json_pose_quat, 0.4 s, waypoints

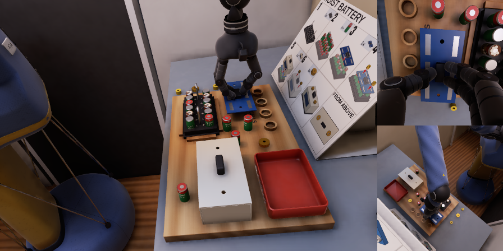R 687 -513 84, -1 0 -100, -87 49 1, 13, tips 0 -18 176, 15 17 178, -15 17 178. Base. Camera 287 -1038 515, 30 71 -64, 86 -50 -15
{"arm": {"position": [0.687, -0.513, 0.084], "rotation": [0.006, 0.506, -0.863, -0.002], "gripper": 0.013, "thumb": [0.000, -0.018, 0.176], "index": [0.015, 0.017, 0.178], "middle": [-0.015, 0.017, 0.178]}, "base": [0.000, 0.000, 0.000]}

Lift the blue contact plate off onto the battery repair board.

{"arm": {"position": [0.686, -0.513, 0.049], "rotation": [0.001, 0.506, -0.862, 0.001], "gripper": 0.015, "thumb": [0.000, -0.020, 0.176], "index": [0.015, 0.019, 0.178], "middle": [-0.015, 0.019, 0.178]}}
